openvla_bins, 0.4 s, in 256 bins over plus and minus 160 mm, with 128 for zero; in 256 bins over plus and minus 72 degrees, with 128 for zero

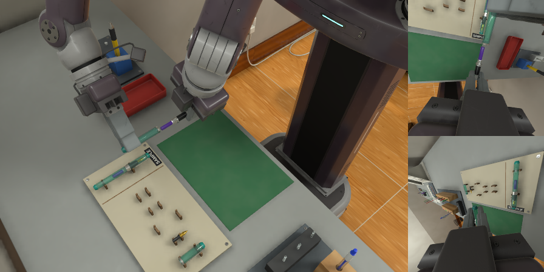R -134 12 689, 42 86 27, -45 -7 89, 11. L -25 -50 728, -18 32 93, -59 -79 16, 9. Base. Camera 721, 0 -58 -81

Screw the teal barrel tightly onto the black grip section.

128 128 128 128 128 128 1 119 131 127 128 128 128 0 128 128 128
